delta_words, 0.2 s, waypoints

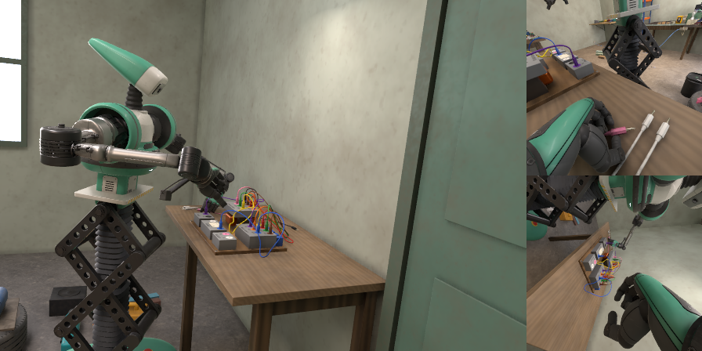R -90 284 1189, 65 68 35, -38 -11 92, 10, tips 17 30 106, 17 65 108, 6 43 74, -10 40 66, -21 39 60. L -260 547 2056, -49 87 1, 4 0 100, 10, tips 18 -29 106, 17 -65 108, 6 -44 74, -10 -40 66, -21 -39 59. Base. Camera 545, 2 16 99, 100 -9 0

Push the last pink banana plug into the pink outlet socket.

R right 0 open 1t500499500i500500499m500500500r500500499l500500500 L down 4 tipaway 0t500500500i500500500m500500500r500500500l500500500
